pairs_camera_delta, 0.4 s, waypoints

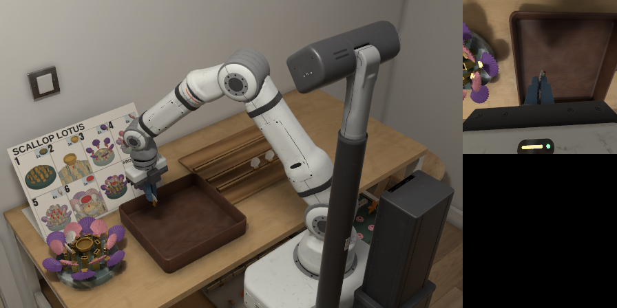R -230 119 1620, 5 77 63, 74 -45 50, 3. Base. Camera 1205, 0 -81 -59

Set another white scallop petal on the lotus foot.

position x=-86 y=+40 z=-78 rotation rx=+2.8 ry=-29.1 rz=-23.4 grip=-3 | base forward=+0 left=+0 turn_left=+0.0
